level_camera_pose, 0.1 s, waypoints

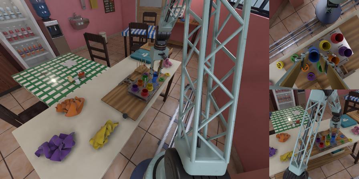R 181 549 744, -1 100 -2, -96 -2 -27, 47. Base. Head -22 44. Camera 700, 0 70 71, 100 0 0
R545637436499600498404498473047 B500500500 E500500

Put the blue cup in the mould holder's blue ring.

R546640436501600500404500473038 E505501
